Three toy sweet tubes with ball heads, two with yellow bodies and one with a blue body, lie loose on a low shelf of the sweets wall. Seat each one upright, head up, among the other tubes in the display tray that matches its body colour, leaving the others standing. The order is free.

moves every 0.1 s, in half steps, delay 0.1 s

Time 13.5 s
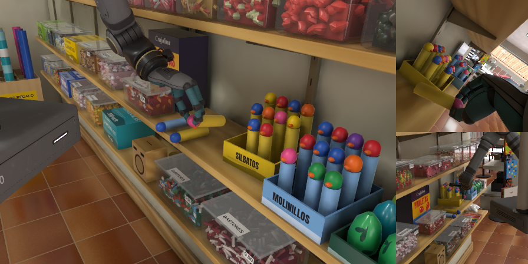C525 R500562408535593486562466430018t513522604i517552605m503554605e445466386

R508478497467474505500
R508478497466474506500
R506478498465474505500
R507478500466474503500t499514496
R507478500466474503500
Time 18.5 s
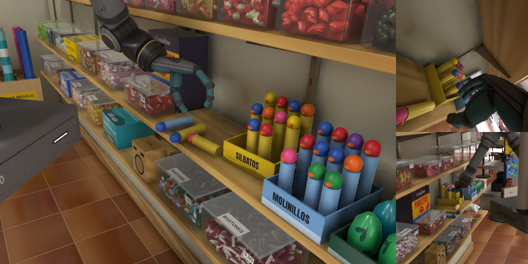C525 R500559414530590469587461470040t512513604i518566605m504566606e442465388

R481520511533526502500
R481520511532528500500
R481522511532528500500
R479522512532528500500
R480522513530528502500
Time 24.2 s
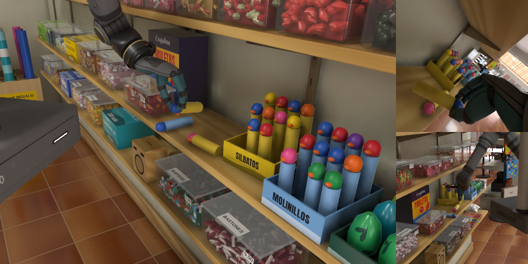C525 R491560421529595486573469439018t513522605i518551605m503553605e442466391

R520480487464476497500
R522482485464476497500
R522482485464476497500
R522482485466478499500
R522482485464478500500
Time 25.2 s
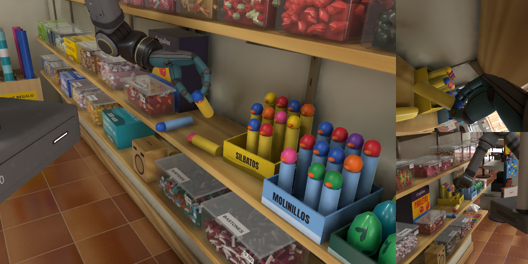C525 R502552414544574448585447497018t513521605i518551605m503553605e442467393

R524484489464478500500
R524484489463480499500
R525484488463480499500
R525486488463480499500
R525486488464480500500
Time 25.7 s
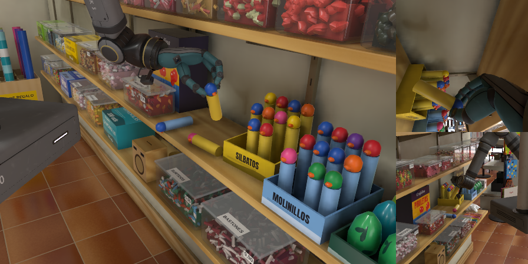C525 R508547411554556437583451527018t513522605i518551605m503553605e442467393

R527486489464480500500
R527486489464480500500
R528486488462480501500
R528492488462480501500
R525496488468482502500
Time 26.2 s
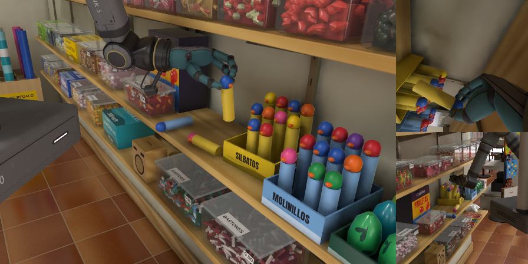C525 R515543409564535432576464554018t513522605i518551605m503553605e442466392

R516500492479488502500
hold
R502500496
R501500497500500500500
hold
R502496499494496502500
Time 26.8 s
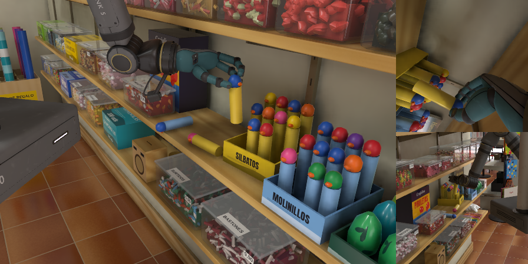C525 R518543408569528433573472563018t513522605i518551605m503553605e442466391

R503494498486488505500
R508504494483486507500
R512524489487488509500
R514536488493492507500
R512538489
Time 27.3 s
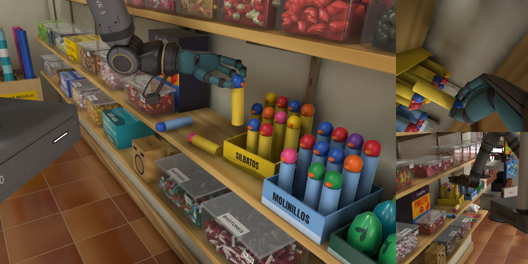C525 R519545407573524436568481570018t513522605i518551605m503553605e442466390

R507534493499498503500
R503530493
R503526493502498503500
R501526494502498503500
R502526496t500515496m500497499
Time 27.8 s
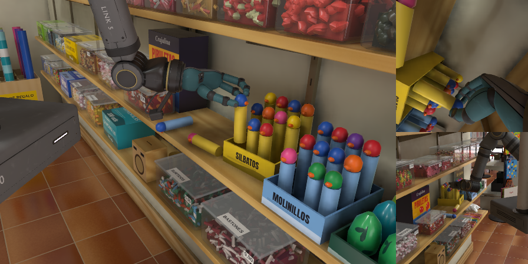C525 R521553406574526437567484572018t513522605i518551605m503553605e447470392

R499526496501500502500
R501526497501500502500e519518499
R501526497502498503500
R501524497
R499520496
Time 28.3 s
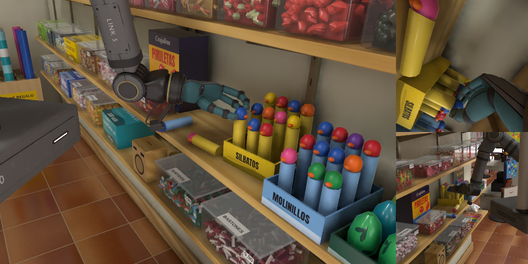C525 R521559405573528438567485573018t512522605i518551605m503554605e451474392

R499514496
hold
hold
hold
Rt501507498i499495498m500498499
Rt501500500i500499500m500499500
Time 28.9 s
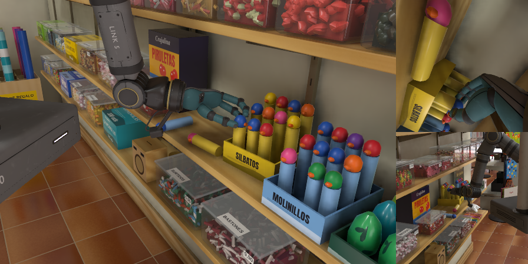C525 R521562405574528439567485573018t512522605i518551605m503554605e452476393

Rt500499500i500501500m500501500
Rt500499500i500502500m500502500
Rt499499500i500502500m500503500
Rt499498500i500503500m500503500
Rt500497500i500507500m500504500
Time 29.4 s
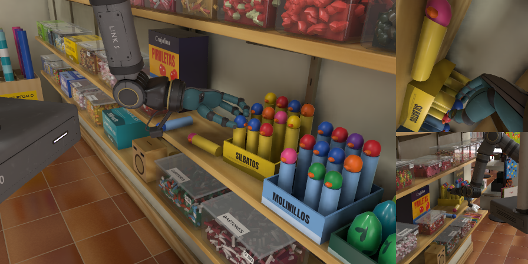C525 R521562405574529439567485573023t512519605i518553606m503556605e452476393

Rt500499500
Rt501501500
R500500500
R497498502
R491496504
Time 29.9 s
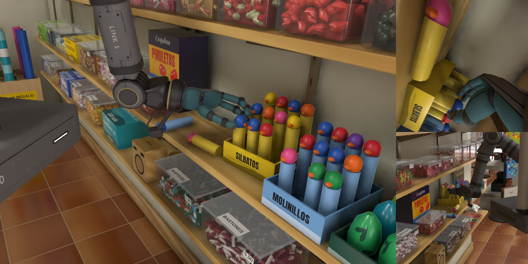C525 R521562405574529439567485573029t512518605i518560606m503560605e452476393

R486492507500498500500
R482490510499496498500
R477490516498492497500
R471490525496488498500
R471496532495478496500
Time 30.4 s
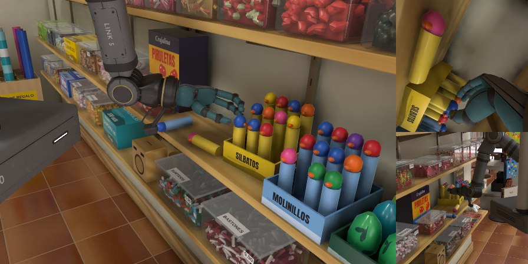C525 R518561407575527440565485575028t513519605i518560606m503560605e451475394

R480504538494470494500
R487514538494464494500
R493518533493460497500
R493518526493458497500
R490518521496458501500
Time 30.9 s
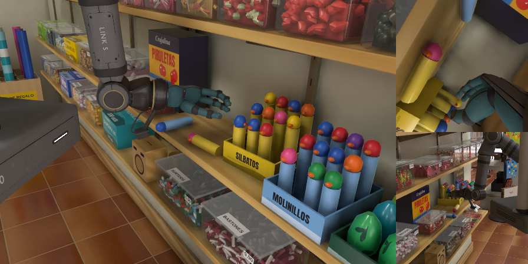C525 R514562417589522459544487589028t513519605i518560606m503560605e451476396

R482516519497458502500
R475514517495460503500
R467512515495460503500
R460510512495460503500
R456508510496458505500
